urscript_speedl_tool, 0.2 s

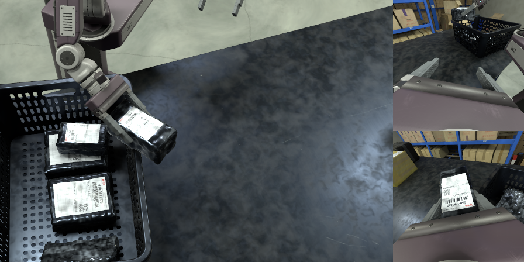R -89 1383 872, 68 54 -49, -57 -3 -82, 79. L 142 1441 1374, -29 38 -88, -88 24 40, 110. Camera 1711, 4 85 53, 100 -5 0

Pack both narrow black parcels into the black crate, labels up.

speedl(in_tool([-0.094, 0.202, -0.088, -0.29, 0.12, 0.27]), a=5) # right
rq_move(83) # right
speedl(in_tool([0.000, 0.000, 0.000, 0.00, 0.00, 0.00]), a=5) # left
rq_move(0) # left
